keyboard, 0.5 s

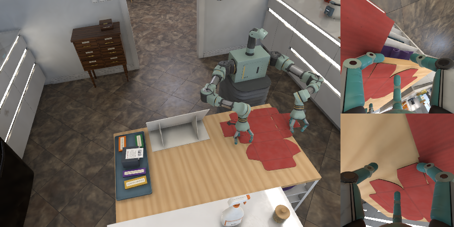R 391 1337 1004, 3 96 -29, 80 15 58, 96, tips 0 -56 147, 48 28 146, -48 28 147. L 777 1342 1068, -4 88 -47, 93 -13 -33, 63, tips 0 40 142, 34 -20 141, -34 -20 142. Base. Camera 1370, -6 72 69, 100 8 0

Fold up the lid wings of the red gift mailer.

R> r41 s11 q1 index -3 -2 0 L> d5 r41 s9 index -2 0 0
